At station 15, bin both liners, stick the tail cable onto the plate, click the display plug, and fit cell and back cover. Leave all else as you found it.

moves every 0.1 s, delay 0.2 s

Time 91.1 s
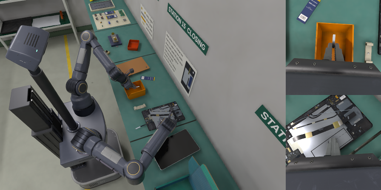C553 R537769400514580559597500478000e483718302 L479759464551584518534500406007e403682510

hold
hold
hold
hold
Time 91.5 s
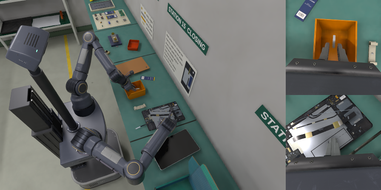C553 R537769400514580559597500478000e483718302 L479761464551584519534501406022e404682510

hold
L499490500
L499479499
L500468493500499500500
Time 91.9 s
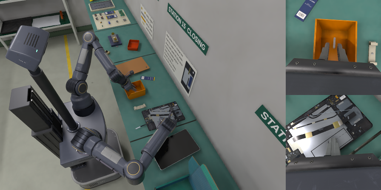C553 R537769400514580559597500478000e483718302 L479760464551584519534501406022e403681509

L501465484e498484488
L503472469500498500500e518490485
L504486456500497500500e538496480
L505496449500497500500e549499475
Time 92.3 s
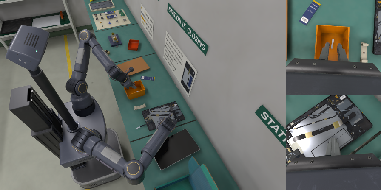C553 R537769400514580559597500478000e483718302 L480748459551584520535501406022e404675504

L504501448500497500500e551502471
L504504450e549505468
L504506450499499500500e546507465
R498504500499500501500 L505508450499499500500e544509461
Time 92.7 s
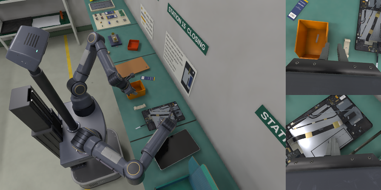C553 R537769400514580559597500478000e483718302 L482747438550584522539501408022e425675492

L505510451e540510459
L504511449e537512455
L504511449e532512454
L504510451e526513454
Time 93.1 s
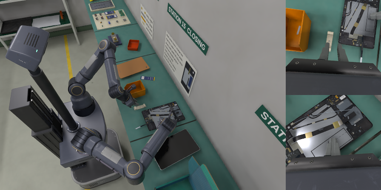C553 R537769400514580559597500477000e483718302 L484751416550584522541500409022e443679474

L504511451e523514453
L503514457e518514458
L502517465e514514464
L501522479e511515477
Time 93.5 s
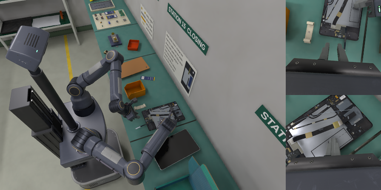C553 R537769400514580559597500477000e483718302 L487756395550584522540500409022e453685454

L500526492e510516488
L499523499
L499517501
L499511501
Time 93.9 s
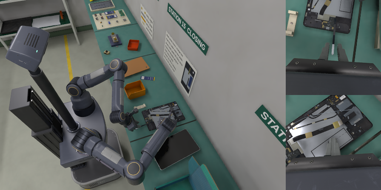C553 R537769400514580559597500477000e483718302 L487766387550584522540500409022e457691447

L499509501
hold
L499501500
hold
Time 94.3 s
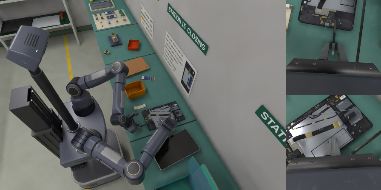C553 R537769400514580559597500477000e483718302 L487771387550584522540500408022e458693447

hold
L501500500
L502500500500500500485
hold
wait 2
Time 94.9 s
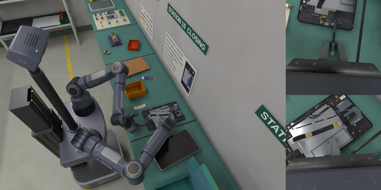C553 R537769400514580559597500477000e483718302 L488771387550584522540500408014e458693447

hold
hold
L499495501
L498491500
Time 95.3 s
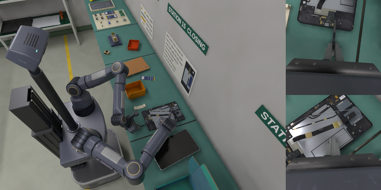C553 R537769400514580559597500477000e483718302 L488771387550584522540500409007e458693447

L496489500
L495488499
L494486499
L496482499
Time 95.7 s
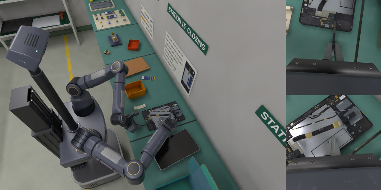C553 R537769400514580559597500477000e483718302 L487767387550584522540500409007e457691447

L497481500
L499482500
L499489500
L499495500
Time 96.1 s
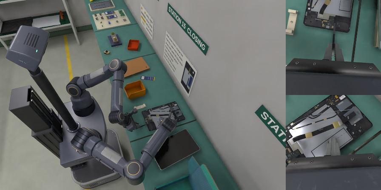C553 R537769400514580559597500477000e483718302 L486760386550584522540500408007e455686448

hold
hold
R498496500 L499494510
R497487500499501501522 L498487520e494495521
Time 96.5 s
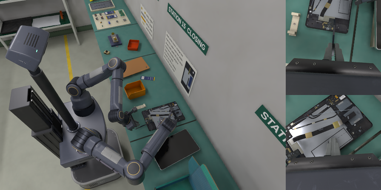C553 R537769400514580559597500477000e483718302 L486758386550584522540500408007e454686448

R491479499500505500500 L496480532
R484479497499509500500 L495477541
R477485495499513500500 L495478549500501500500
R472493495499516501500e483469491 L495484553e473488550
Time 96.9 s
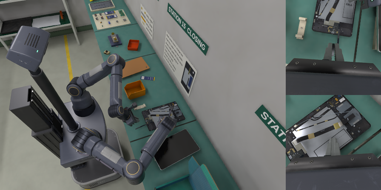C553 R535764399516580558596501473002e481711300 L485752396550584522540500408007e449681461

R469498494499518501500e482466494 L496490554500501500500e470493550
R470499494499518501500 L496495554500501500500e466494547
R469499493499518501500 L495498555501502500500e461495545
R470498494499518501500 L494500555e458497542
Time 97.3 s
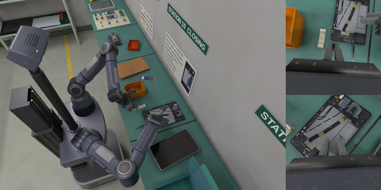C553 R523761396528581551587501450022e473696297 L484746418550584521539500408007e435676482

R470498494499518501500 L495500556500501500500e453498540
R470498493499518502500 L495500556500502500500e451498535
R469498492499519502500 L495504554e452501530
R469499492498519501500 L495510551500501500500e458504525
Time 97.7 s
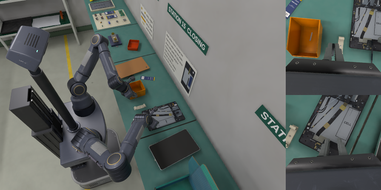C553 R511761394540582541571500430022e465681301 L482746442551584520536500407007e415675499

R470499493499518501500 L497523536500501500500e479511518
R472500493499517501500 L498532519e500516513
R478509494499513501500 L499532507e510517509
R485517496500508501500 L499523502500500500515e511514505
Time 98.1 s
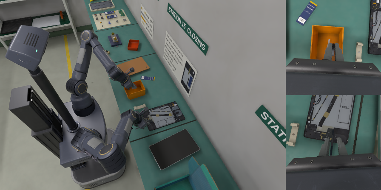C553 R496760390548584526547500412022e462673307 L480755460551584519534500406007e405679507

R492519498500504501500 L499512500
R497514499 L499503499
R498511500
R499509500
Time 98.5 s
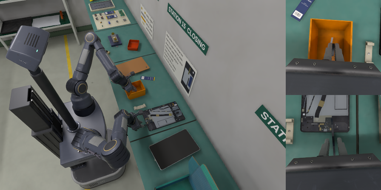C553 R493767389549584522541500409022e468677310 L480762461551584519534500406007e407683509

R499505500
hold
hold
hold
